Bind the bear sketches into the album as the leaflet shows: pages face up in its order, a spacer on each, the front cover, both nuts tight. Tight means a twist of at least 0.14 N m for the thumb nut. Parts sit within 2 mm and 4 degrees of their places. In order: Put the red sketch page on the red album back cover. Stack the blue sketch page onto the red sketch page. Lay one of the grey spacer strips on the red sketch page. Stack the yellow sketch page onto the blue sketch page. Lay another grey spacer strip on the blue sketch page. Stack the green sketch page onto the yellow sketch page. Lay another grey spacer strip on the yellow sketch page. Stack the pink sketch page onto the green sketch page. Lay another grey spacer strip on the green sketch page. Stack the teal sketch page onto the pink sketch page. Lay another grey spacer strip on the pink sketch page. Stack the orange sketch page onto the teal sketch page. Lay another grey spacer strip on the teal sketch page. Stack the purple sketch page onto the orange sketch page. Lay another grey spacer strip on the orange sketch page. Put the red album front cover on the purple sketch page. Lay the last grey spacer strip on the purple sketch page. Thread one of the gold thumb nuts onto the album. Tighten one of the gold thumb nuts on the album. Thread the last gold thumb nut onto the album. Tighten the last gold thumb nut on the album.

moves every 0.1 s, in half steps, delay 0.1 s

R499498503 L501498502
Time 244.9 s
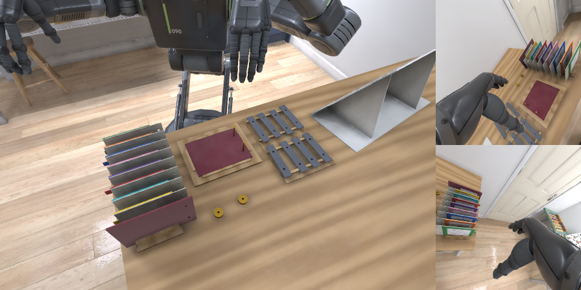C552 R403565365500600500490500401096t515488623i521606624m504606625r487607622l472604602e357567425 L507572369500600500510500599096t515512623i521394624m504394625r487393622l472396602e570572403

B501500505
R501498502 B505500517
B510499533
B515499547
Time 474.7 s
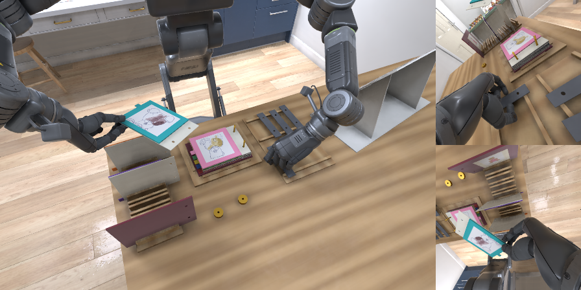C552 R441593342550535580482594471000t518541624i525555627m507554625r490543556l479538554e382549380 L540640347496600504592502539014t518474607i518434608m506455564r490458557l479459552e572565423

Li499493500m500500506r500501504l500501503
Lm500500506r500501503
Lm500500506r500502504l501502503
Ll501502503
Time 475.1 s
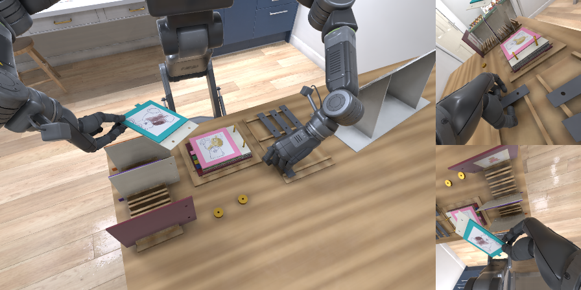C552 R441593342550535580482594471000t518541624i525555627m507554625r490543556l479538554e382549380 L540640347496600504592502539022t517479607i517427608m506456571r490460561l478461555e572565423

Lm500500503r500501503
Lr500500502
Ll500499501
Lr500499502
L499494503l500499501
L501480502497500499500l500499501
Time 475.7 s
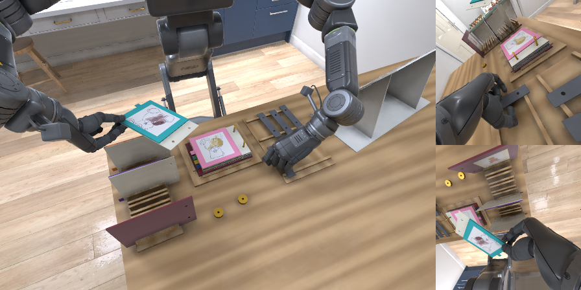C552 R441593342550535580482594471000t518541624i525555627m507554625r490543556l479538554e382549380 L540640347496600504592502539022t517479607i517427608m506456574r490460565l479461558e572565423

L503466501494500499500
L504458502494500499500
L504456502496500498500
L503456501496498498500
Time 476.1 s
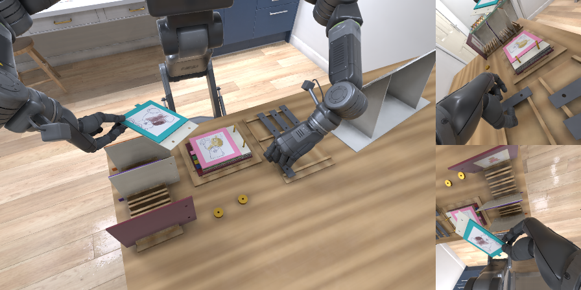C552 R441593342550535580482594471000t518541624i525555627m507554625r490543556l479538554e382549380 L541633347497600501592502539022t517479607i517427608m506456574r490460566l478461559e577560425

L501462502496498498500
L502476503497500499500
hold
L501498502
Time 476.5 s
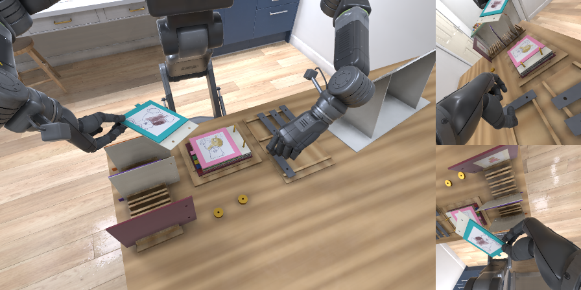C552 R441593342550535580482594471000t518541624i525555627m507554625r490543556l479538554e382549380 L541627347498600499592502539022t517479607i517427608m506456574r490460566l478461559e579557426

hold
hold
Lt500502504i500497505m500500504
Lt501510513i501486515m499495523
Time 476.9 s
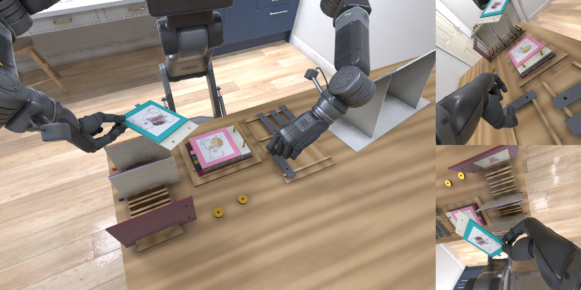C552 R441593342550535580482594471000t518541624i525555627m507554625r490543556l479538554e382549380 L541627346498600499592502539023t517480608i517426610m506456575r490460566l478461559e579558426

Lt501521516i503475515m499478541
Lt501528510i506474508m500446542
Lt500522503i506486502m501449525
Lt498511500m502463507
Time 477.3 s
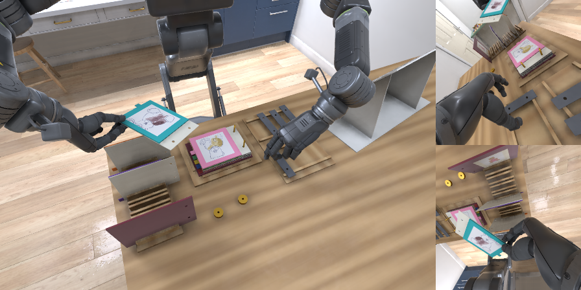C552 R441593342550535580482594471000t518541624i525555627m507554625r490543556l479538554e382549380 L541627346498600499592502539091t518508623i522396625m506409625r490460566l478461559e579558426

Lt497504500i502498500m501484500
hold
hold
Lt500496502i500503501m500503500
Lt500490502i500508501m500509500
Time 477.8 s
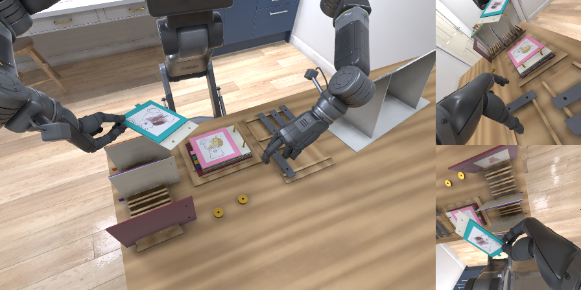C552 R441593342550535580482594471000t518541624i525555627m507554625r490543556l479538554e382549380 L541627346498600499592502539096t515512623i524396625m506394625r490460566l478461559e579558426

Lt500487501i500511500m500512500
Lt500488500m500512500
Lt500491500i500504498m500512500
Lt500490500i500506499m500512500
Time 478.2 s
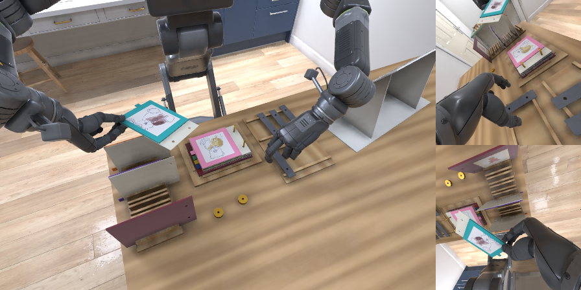C552 R441593342550535580482594471000t518541624i525555627m507554625r490543556l479538554e382549380 L541627346498600499592502539073t515497625i524409626m506408625r490460566l478461559e579558426

Lt500488500i500511500m500512500
Lt500490500i500512500m500512500
Lt500491500i500512500m500512500
Lt500491500i500512500m500505500
